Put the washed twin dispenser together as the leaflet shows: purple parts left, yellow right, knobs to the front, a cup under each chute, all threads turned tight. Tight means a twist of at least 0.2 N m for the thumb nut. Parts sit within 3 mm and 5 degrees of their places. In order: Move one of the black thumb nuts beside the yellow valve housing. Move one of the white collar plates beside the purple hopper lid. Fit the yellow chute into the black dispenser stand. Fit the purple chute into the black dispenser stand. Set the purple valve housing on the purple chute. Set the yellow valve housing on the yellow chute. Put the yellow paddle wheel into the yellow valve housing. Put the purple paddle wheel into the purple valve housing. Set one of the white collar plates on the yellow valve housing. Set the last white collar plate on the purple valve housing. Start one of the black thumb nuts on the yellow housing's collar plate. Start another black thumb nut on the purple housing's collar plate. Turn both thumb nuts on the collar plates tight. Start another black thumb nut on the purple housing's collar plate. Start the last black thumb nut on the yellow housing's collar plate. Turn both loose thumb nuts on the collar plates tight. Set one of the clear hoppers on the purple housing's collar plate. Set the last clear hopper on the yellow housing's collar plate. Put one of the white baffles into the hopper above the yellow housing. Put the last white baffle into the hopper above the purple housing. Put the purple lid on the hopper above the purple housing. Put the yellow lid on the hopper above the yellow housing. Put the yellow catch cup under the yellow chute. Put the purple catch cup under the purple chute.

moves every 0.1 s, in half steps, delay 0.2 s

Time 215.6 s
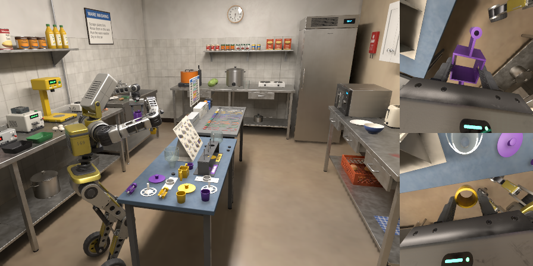C519 R405653711500600500486500401049e422614644 L365638762500600500401500486060e290597766

B440497563
R498498499 L498498499 B436496567
B434495570
B432495572
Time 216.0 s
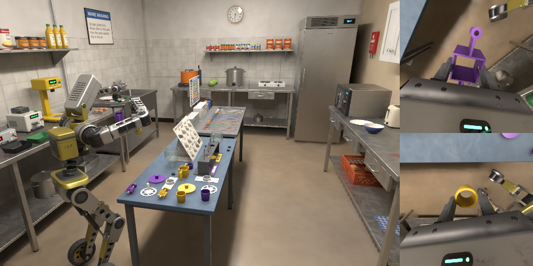C519 R374653710500600500504500400049e402614647 L326638753500600500405500468060e250597741

B431495573
R500500500 B432496572
B435496569
B438496566
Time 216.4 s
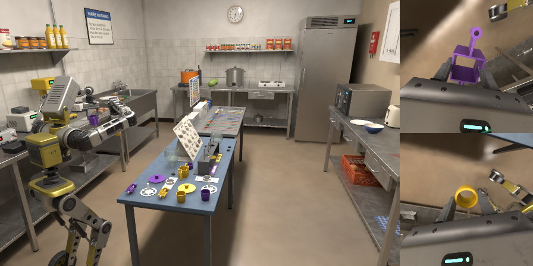C519 R338653701500600500526500404049e379614645 L281638732500600500415500448060e210597704

B442496562
B447497556
B454498549
B461499542
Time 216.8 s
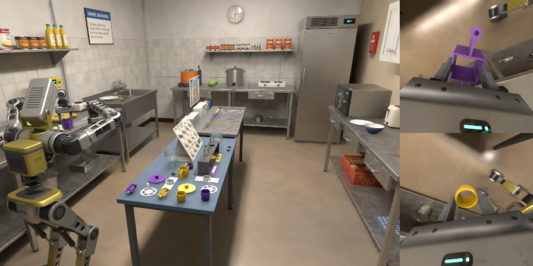C519 R309653686500600500545500411049e361614640 L246638705500600501427501432060e183597665

L503500502499500502500 B469499533
R503500500 B477499524
B485500515
L503502502
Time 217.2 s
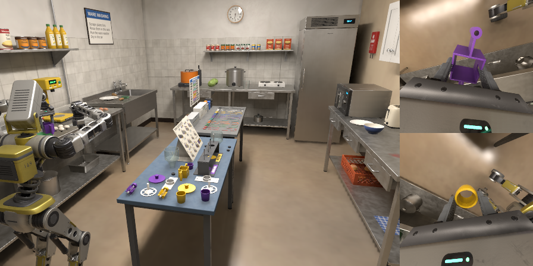C519 R291653674500600500556500417049e351614636 L227638685500600500436500423060e172597642

hold
R502502504
hold
hold
